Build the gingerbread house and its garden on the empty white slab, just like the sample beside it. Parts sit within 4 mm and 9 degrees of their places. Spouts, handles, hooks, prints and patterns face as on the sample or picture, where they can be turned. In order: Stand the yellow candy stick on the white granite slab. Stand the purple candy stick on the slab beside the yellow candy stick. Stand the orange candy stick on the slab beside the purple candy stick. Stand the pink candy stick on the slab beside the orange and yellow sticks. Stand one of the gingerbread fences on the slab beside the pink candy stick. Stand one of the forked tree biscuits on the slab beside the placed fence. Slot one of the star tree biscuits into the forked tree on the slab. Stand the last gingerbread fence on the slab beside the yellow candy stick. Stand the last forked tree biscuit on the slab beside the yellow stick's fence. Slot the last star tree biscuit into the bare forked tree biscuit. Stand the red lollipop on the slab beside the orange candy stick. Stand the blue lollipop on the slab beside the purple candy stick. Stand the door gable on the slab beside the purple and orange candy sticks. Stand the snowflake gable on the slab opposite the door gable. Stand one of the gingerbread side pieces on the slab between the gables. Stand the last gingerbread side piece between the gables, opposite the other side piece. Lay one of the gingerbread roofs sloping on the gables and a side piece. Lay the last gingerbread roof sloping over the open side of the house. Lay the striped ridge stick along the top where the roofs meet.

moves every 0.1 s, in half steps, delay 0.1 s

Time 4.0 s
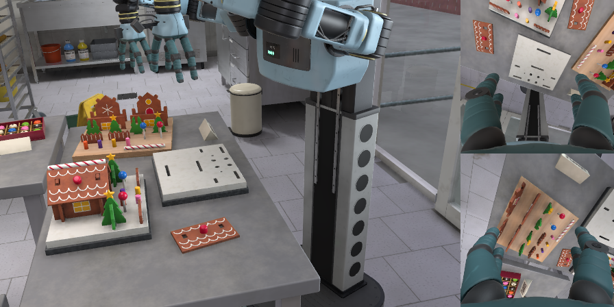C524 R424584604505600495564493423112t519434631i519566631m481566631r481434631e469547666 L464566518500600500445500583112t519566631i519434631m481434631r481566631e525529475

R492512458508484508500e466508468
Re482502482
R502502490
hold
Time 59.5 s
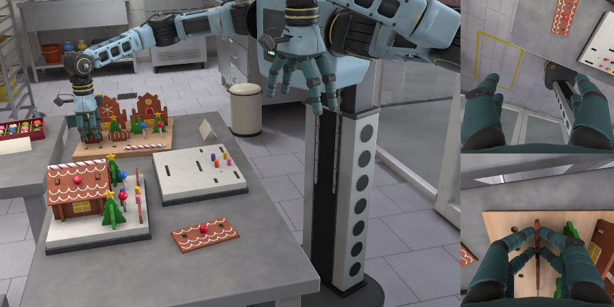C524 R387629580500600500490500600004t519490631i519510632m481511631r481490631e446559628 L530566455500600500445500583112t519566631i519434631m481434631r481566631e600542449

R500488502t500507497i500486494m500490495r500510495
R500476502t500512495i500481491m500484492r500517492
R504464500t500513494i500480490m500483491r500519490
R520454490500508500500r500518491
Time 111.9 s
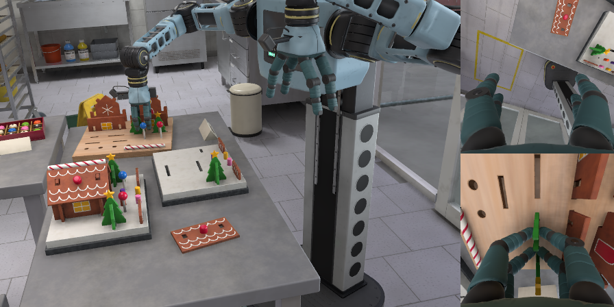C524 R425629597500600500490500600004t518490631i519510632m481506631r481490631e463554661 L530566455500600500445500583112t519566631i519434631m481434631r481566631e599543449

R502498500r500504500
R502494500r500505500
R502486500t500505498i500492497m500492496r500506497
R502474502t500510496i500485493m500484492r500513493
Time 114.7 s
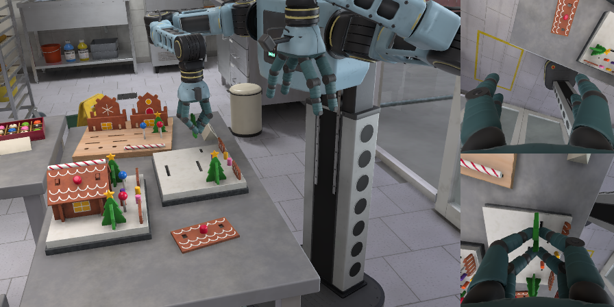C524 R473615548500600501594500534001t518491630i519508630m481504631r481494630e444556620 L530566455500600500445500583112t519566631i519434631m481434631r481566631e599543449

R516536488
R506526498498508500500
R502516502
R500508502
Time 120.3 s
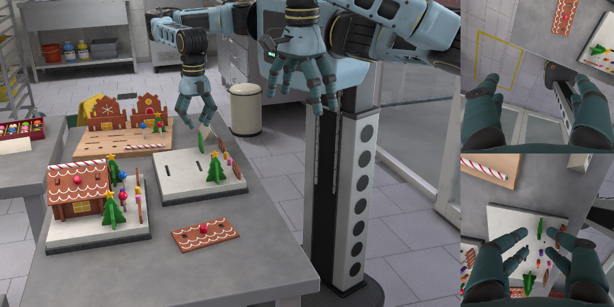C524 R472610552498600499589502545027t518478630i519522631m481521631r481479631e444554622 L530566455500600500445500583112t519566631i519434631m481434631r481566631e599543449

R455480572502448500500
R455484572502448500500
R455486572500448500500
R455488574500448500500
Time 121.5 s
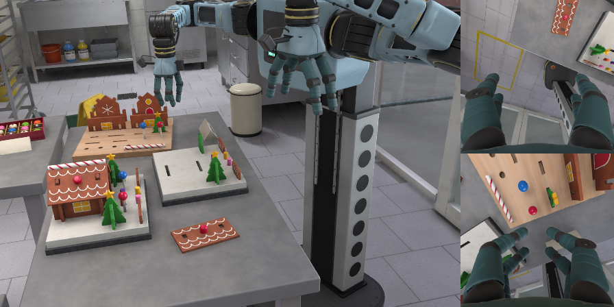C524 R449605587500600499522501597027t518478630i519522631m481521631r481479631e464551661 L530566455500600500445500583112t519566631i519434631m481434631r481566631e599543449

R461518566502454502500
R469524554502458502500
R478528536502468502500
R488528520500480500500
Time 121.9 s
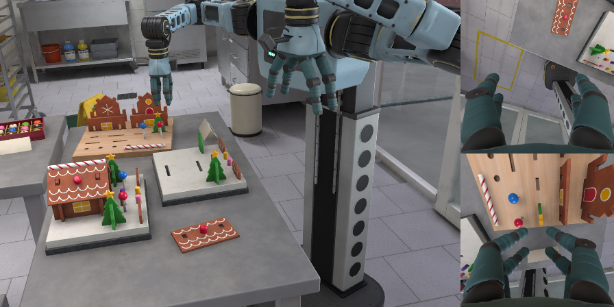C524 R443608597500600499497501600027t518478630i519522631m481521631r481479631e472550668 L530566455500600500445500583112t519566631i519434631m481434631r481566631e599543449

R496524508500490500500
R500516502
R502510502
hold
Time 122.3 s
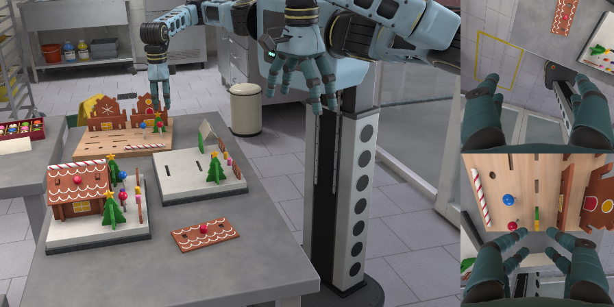C524 R442612599500600500490500600027t518478630i519522631m481521631r481479631e473550669 L530566455500600500445500583112t519566631i519434631m481434631r481566631e599543449

hold
hold
R502498500
hold
R502498498
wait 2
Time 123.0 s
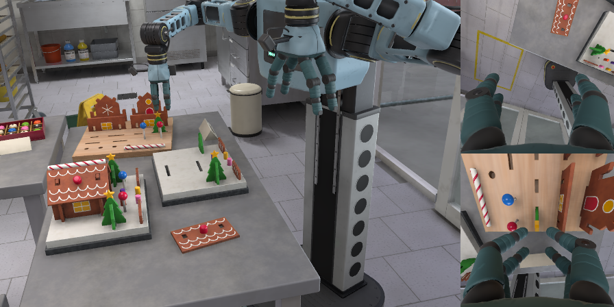C524 R442612599500600500490500600027t518478630i519522631m481521631r481479631e473550669 L530566455500600500445500583112t519566631i519434631m481434631r481566631e599543449

R502498500
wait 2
R502510500t500504500i500496500m500494499r500504500
R500520500
R500534502t500504501m500495500r500504501
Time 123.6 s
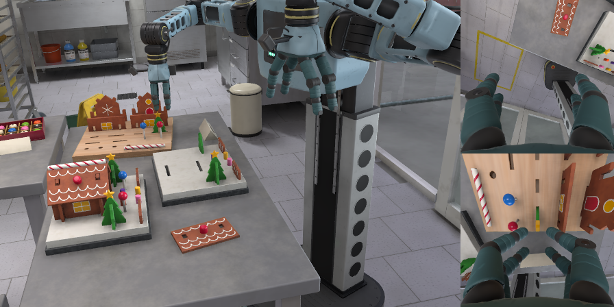C524 R442612599500600500490500600025t518479630i519521631m481520631r481479631e473550669 L530566455500600500445500583112t519566631i519434631m481434631r481566631e599543449

R500538502t500504500i500496500m500496500r500504500
R500532502t500504500i500496500m500496500r500505500
R502522502t500505500i500496500m500495500r500506500
R502510500t500504500i500496500m500496500r500505500
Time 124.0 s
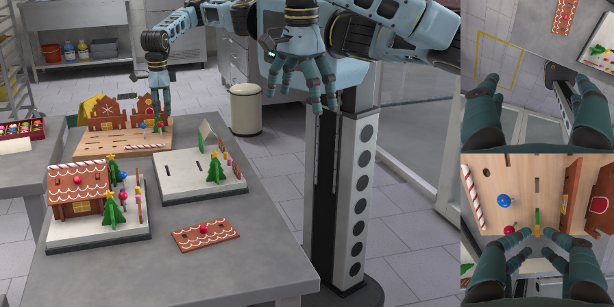C524 R442618599500600500490500600015t518485631i519516631m481514631r481484631e472551668 L530566455500600500445500583112t519566631i519434631m481434631r481566631e599543449

Rt500504500i500496500m500496500r500505500
Rt500505500i500496500m500495500r500505500
Ri500496500r500505500
Rt500499500i500501500m500495500r500505500
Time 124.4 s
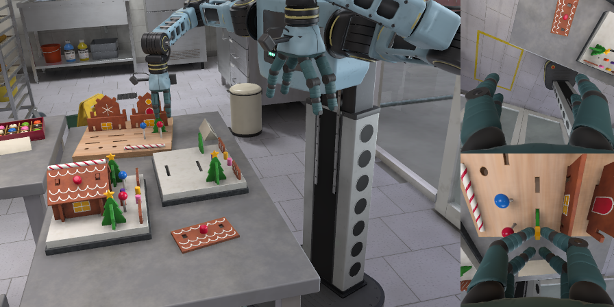C524 R442620599500600500490500600006t518490631i519512631m481509631r481490631e472551668 L530566455500600500445500583112t519566631i519434631m481434631r481566631e599543449

Rt500502498i500496498m500497498r500504498
Rt500508497i500488495m500490495r500510495
Rt500512495i500482492m500484491r500517491
R502494502t500512494i500482491m500483490r500517490
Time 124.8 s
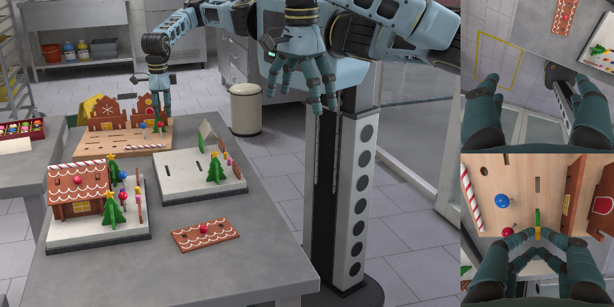C524 R442620599500600500490500600004t518491630i519511630m481506630r481494631e472551668 L530566455500600500445500583112t519566631i519434631m481434631r481566631e599543449

R502486502i500482491m500483491
R502474500t500511495
R502464500502500500500
R504448496
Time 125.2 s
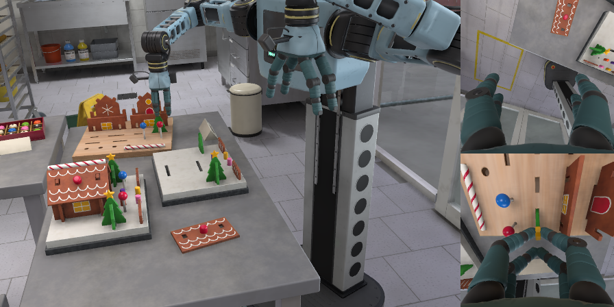C524 R442618599500600500490501600002t518492630i519510630m481505630r481495630e472551668 L530566455500600500445500583112t519566631i519434631m481434631r481566631e599543449

R510434490502498500500
R526418470500496500500
R542410450500492500500
R559416427500492500500
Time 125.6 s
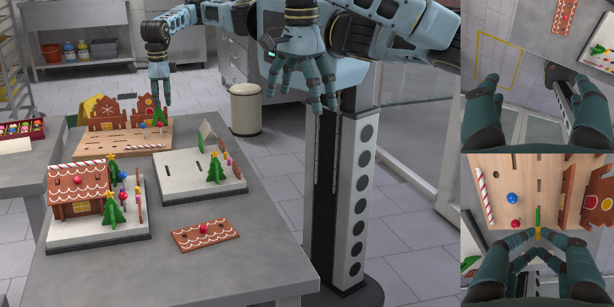C524 R443608597500600500490500599002t518492630i519510630m481505630r481495630e472550668 L530566455500600500445500583112t519566631i519434631m481434631r481566631e599543449

R569428411500492500500e431492439 Le500500502
R579444401500492500500
R583456397500492500500
R587470395500490498500
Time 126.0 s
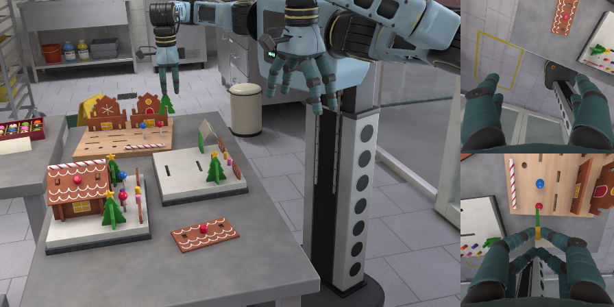C524 R453596584499600500485500599002t518492630i519510630m481505630r481495630e462549659 L530566455500600500445500583112t519566631i519434631m481434631r481566631e599543449

R589480393500492498500
R589492391500492498500
R589500391498492498500e445486357
R581514401498492498500e461486366
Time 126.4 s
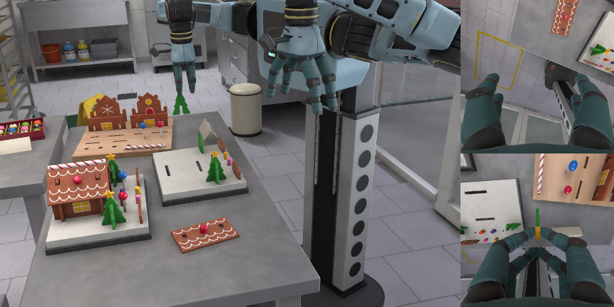C524 R466592567499600501480499598002t518492630i519510630m481505630r481495630e449547640 L530566455500600500445500583112t519566631i519434631m481434631r481566631e599543449

R569524417498492498500e475494386
R547532446
R528534472
R512528490
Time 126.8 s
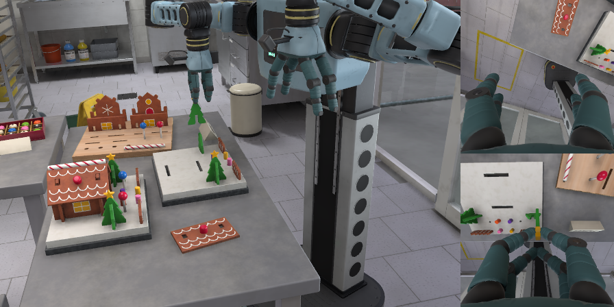C524 R478595552500600501476499597002t518492630i519510630m481505630r481495630e444545620 L530566455500600500445500583112t519566631i519434631m481434631r481566631e599543449

R504520498
hold
hold
hold
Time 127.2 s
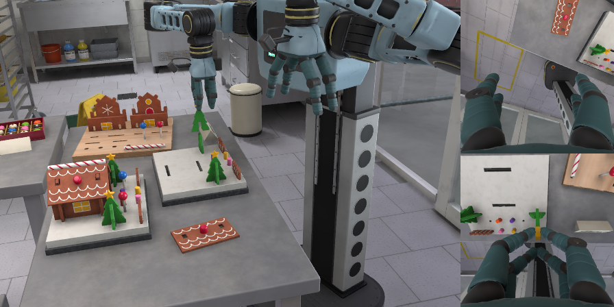C524 R479599551500600501476499597002t518492630i519510630m481505630r481495630e444547618 L530566455500600500445500583112t519566631i519434631m481434631r481566631e599543449

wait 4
R500500504
hold
hold
R500500504
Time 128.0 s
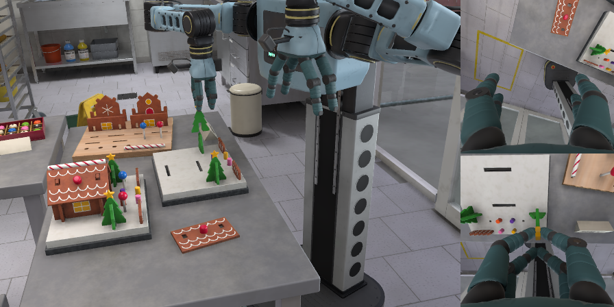C524 R479599551500600500476500597002t518492630i519510630m481505630r481495630e444547619 L530566455500600500445500583112t519566631i519434631m481434631r481566631e599543449

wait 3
R500500502500500502500
R500502500
R498506500500500504500
R500508500
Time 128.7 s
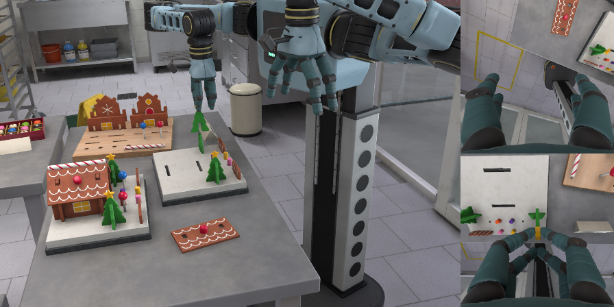C524 R479599551500600501476499597002t518492630i519510630m481505630r481495630e444547619 L530566455500600500445500583112t519566631i519434631m481434631r481566631e599543449

R500512502
R500512502
R500514502
R500514502
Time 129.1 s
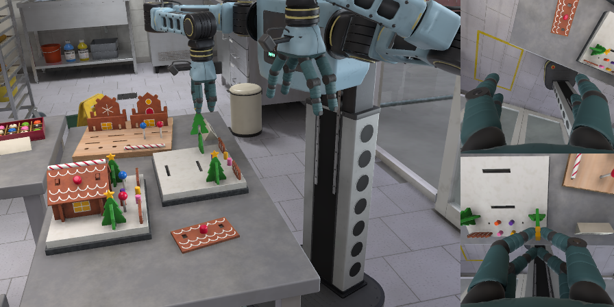C524 R478601551499600501476499597002t518492630i519510630m481505630r481495630e444548618 L530566455500600500445500583112t519566631i519434631m481434631r481566631e599543449

R502514502
R502514502
R502514502
R500514502i500481490
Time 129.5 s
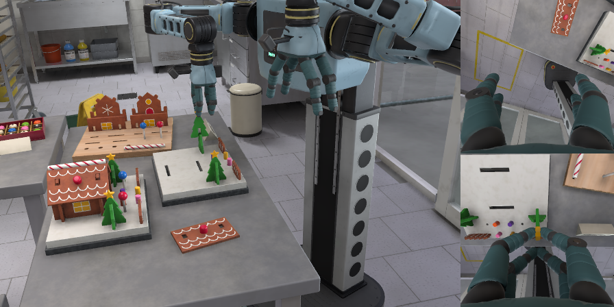C524 R478603551498600501476499597002t518492630i519510630m481505630r481495630e444549618 L530566455500600500445500583112t519566631i519434631m481434631r481566631e599543449

R500514502
R500514502
R502514504
R502514504
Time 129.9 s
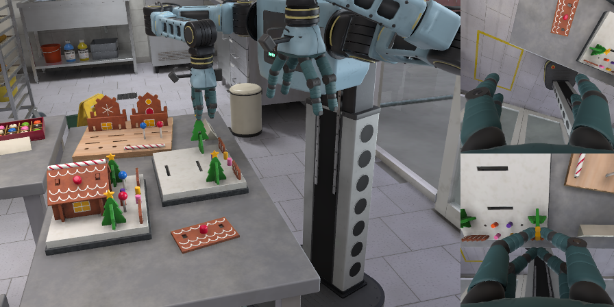C524 R478606551498600501476499597002t518492630i519510630m481505630r481495630e444550618 L530566455500600500445500583112t519566631i519434631m481434631r481566631e599543449

R502514502
R500514502
R500514502
R500514502
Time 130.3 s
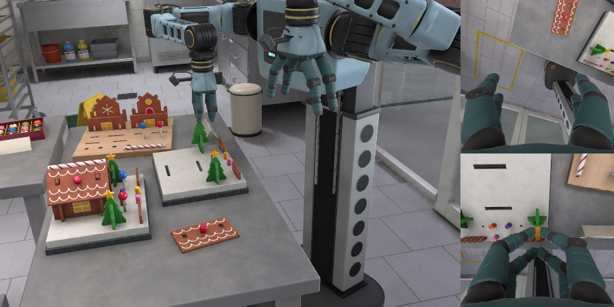C524 R479608551499600501476499597002t518492630i519510630m481505630r481495630e444551618 L530566455500600500445500583112t519566631i519434631m481434631r481566631e599543449

R500514502
R502514502
R502514502
R502514502
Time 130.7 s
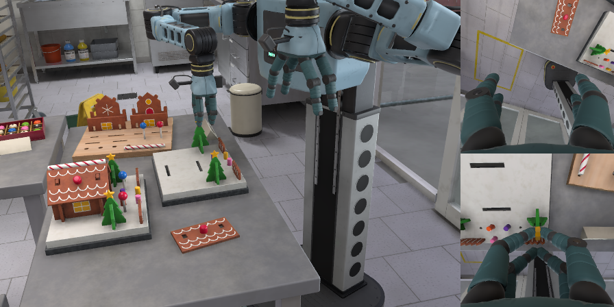C524 R478610551498600501476499597002t518492630i519510630m481505630r481495630e444552618 L530566455500600500445500583112t519566631i519434631m481434631r481566631e599543449

R500514502
R500514502
R500510502
hold
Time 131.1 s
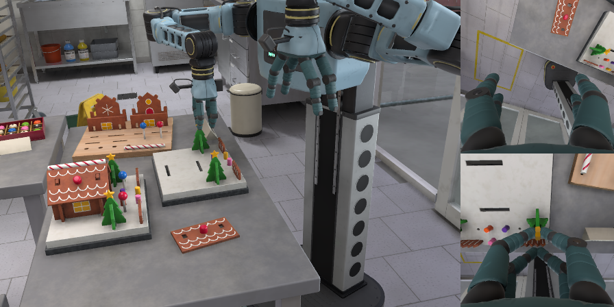C524 R478613551499600501476499597002t518492630i519510630m481505630r481495630e444554618 L530566455500600500445500583112t519566631i519434631m481434631r481566631e599543449

hold
hold
R502500504t500508497i500486494m500488494r500512494
Rt500503499i500495498m500496498r500504498
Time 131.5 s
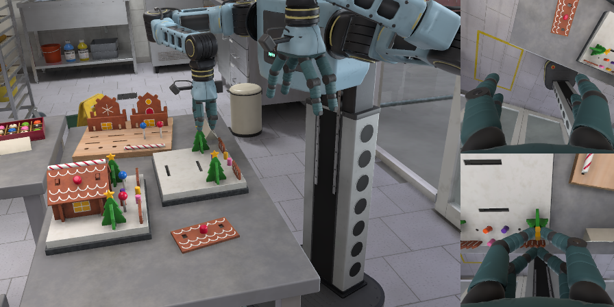C524 R478614551499600501476499597002t518492630i519510630m481505630r481495630e444554618 L530566455500600500445500583112t519566631i519434631m481434631r481566631e599543449

Rt500499500i500501500m500501500r500499500
R500500502t500497500i500503500m500503500r500497500
Rt500495500i500505500m500505500r500495500
Rt500482500i500518500m500518500r500482500
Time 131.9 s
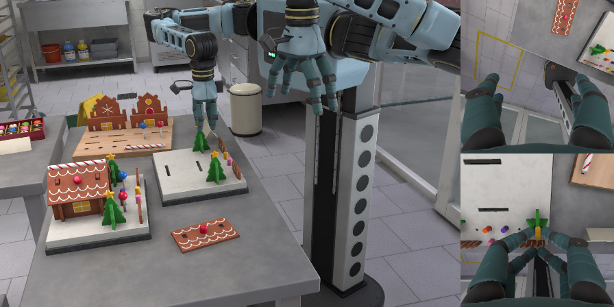C524 R478614551498600501476499597007t518489631i519513631m481508630r481492630e444554618 L530566455500600500445500583112t519566631i519434631m481434631r481566631e599543449

Rt500482501m500520501r500480501
Rt500487500i500512500
Rm500509500
Rm500504500r500496500
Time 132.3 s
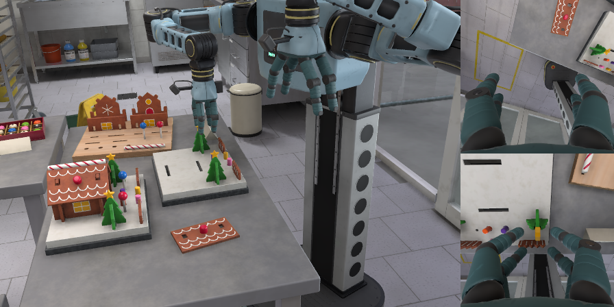C524 R478614551498600501476499597041t518472631i519529631m481526631r481474631e444554618 L530566455500600500445500583112t519566631i519434631m481434631r481566631e599543449

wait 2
R502498502
R502494502
R502488502
R500478502
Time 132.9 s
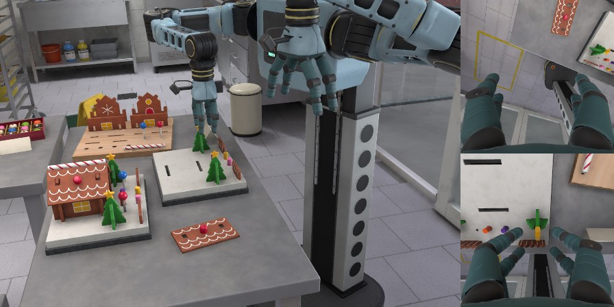C524 R479614551499600501476499597042t518471631i519529631m481529631r481471631e444554618 L530566455500600500445500583112t519566631i519434631m481434631r481566631e599543449

R500466502
R502450502
R500438504
R492442514
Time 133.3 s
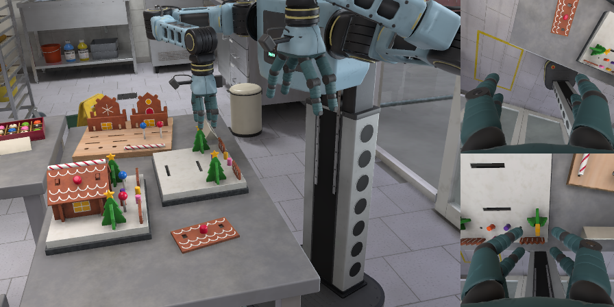C524 R478609551498600500476499597042t518471631i519529631m481529631r481471631e444552618 L530566455500600500445500583112t519566631i519434631m481434631r481566631e599543449

R478454528500498498500
R456470550500496498500
R437482571500494498500
R423496587500492500500
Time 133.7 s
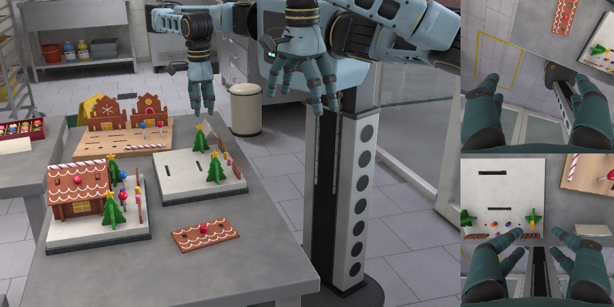C524 R476601554499600500475500597042t518471631i519529631m481529631r481471631e444549624 L530566455500600500445500583112t519566631i519434631m481434631r481566631e599543449

R415506595502492500500
R413514599502492500500
R413522599502492500500
R415534597500492500500
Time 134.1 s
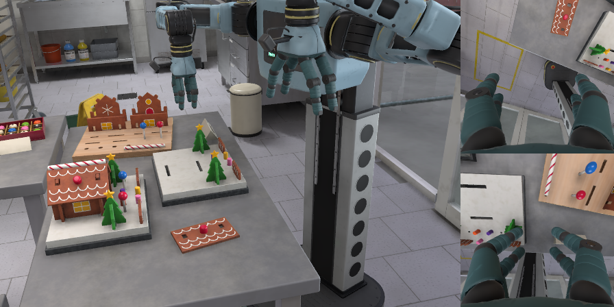C524 R462601568500600500471500596042t518471631i519529631m481529631r481471631e451550644 L530566455500600500445500583112t519566631i519434631m481434631r481566631e599543449

R419544591500492500500
R431556577
R447562561502494502500
R468558538
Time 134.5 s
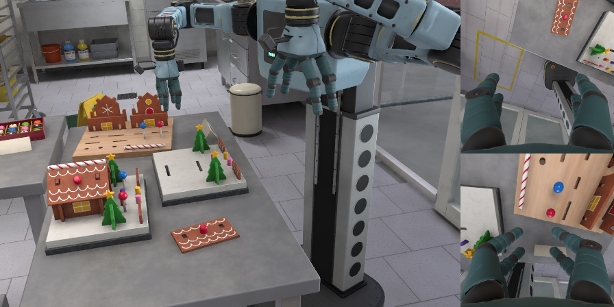C524 R449607583501600499467501594042t518471631i519529631m481529631r481471631e461551658 L530566455500600500445500583112t519566631i519434631m481434631r481566631e599543449

R486546520
R496530508
R500518502
hold
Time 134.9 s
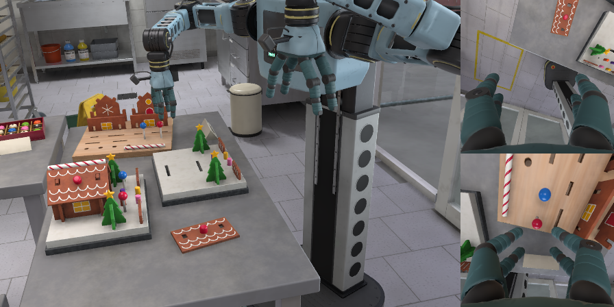C524 R445615587500600501465500594042t518471631i519529631m481529631r481471631e464553661 L530566455500600500445500583112t519566631i519434631m481434631r481566631e599543449

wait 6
R502500500
hold
hold
R502508500t500504500i500496500m500495500r500505500
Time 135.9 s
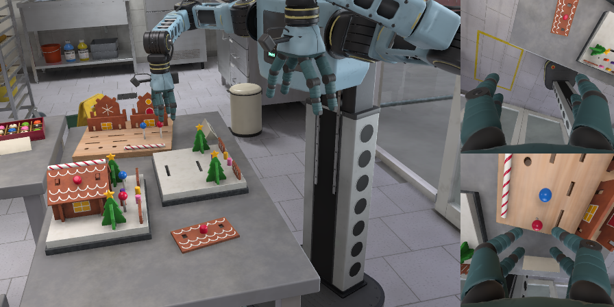C524 R445617587500600501466499594042t518471631i519529631m481529631r481471631e464553661 L530566455500600500445500583112t519566631i519434631m481434631r481566631e599543449

R502518502498498500500
R502530502t500505500i500495500m500495500r500505500
R502534502t500501500i500498500m500498500
R502530502t500505499i500492498m500492498r500509498
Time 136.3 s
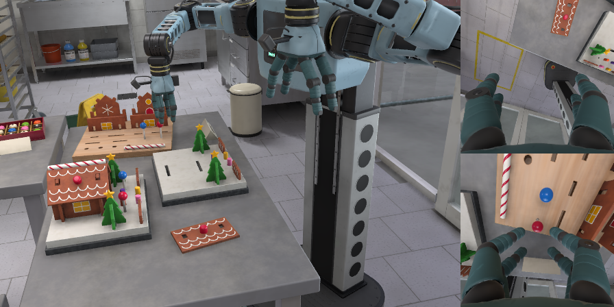C524 R445619587500600500465500594035t518475631i519526631m481524631r481475631e464553661 L530566455500600500445500583112t519566631i519434631m481434631r481566631e599543449

R502520500t500502500i500497500m500497500r500504499
R500510500t500507499i500490498m500490498r500510497
Rt500499501i500502501m500503501r500497501
Rr500495501
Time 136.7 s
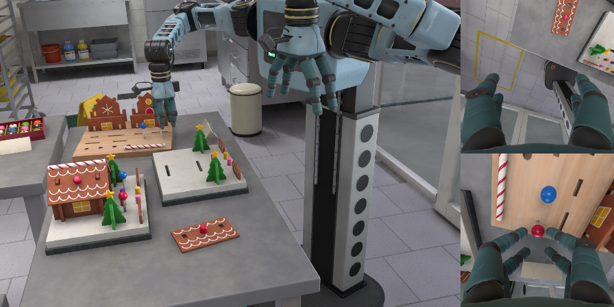C524 R445623587500600500465500594025t518479630i519520630m481519630r481482630e463554660 L530566455500600500445500583112t519566631i519434631m481434631r481566631e599543449

R502500502
hold
hold
Rt500505500i500495500m500495500r500504500
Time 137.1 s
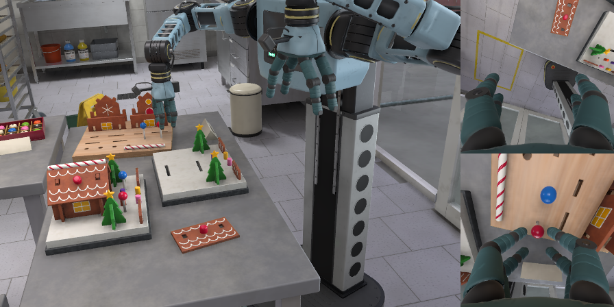C524 R445623587500600500465500594029t518477631i519523631m481522631r481477631e463554660 L530566455500600500445500583112t519566631i519434631m481434631r481566631e599543449

Ri500495500m500495500
Rt500506500m500495500r500504500
Rt500505500i500495500m500495500r500504500
Rr500504500
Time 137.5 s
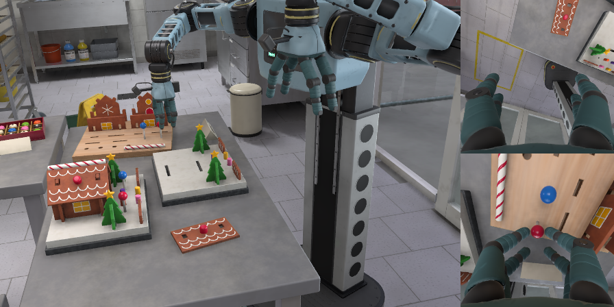C524 R445623587500600500465500594020t518482631i519519631m481518631r481481631e463554660 L530566455500600500445500583112t519566631i519434631m481434631r481566631e599543449

Rt500501499i500499500m500499500r500500501
Rt500506497i500492497m500493497r500506498
Rt500510496i500485494m500487494r500513495
Rt500513495i500481492m500484493r500517493
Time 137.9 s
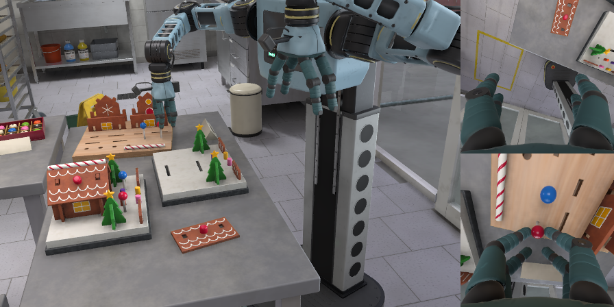C524 R445623587500600500465500594017t518484631i519518631m481514631r481484631e463554660 L530566455500600500445500583112t519566631i519434631m481434631r481566631e599543449

Ri500481492
Ri500480492m500492497
Ri500481493m500493497r500507497
Rt500511496i500482493m500494497r500506497
Rt500510497i500484494m500495498r500505498
Rm500496498r500504498
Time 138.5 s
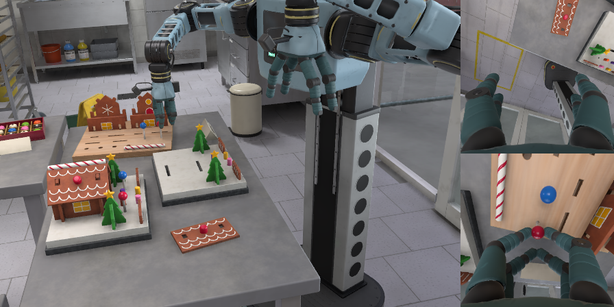C524 R445623587500600500465500594015t518486630i519517631m481505627r481493628e463554660 L530566455500600500445500583112t519566631i519434631m481434631r481566631e599543449

Rt500509497i500485494m500497499
Rt500508497i500487495m500498499r500502499
Rt500507498i500488496m500499500r500501500
Rt500508497i500487495m500498499r500502499
R502494500t500512495i500481492m500492496r500508496
R500486500t500513495i500480492r500509496
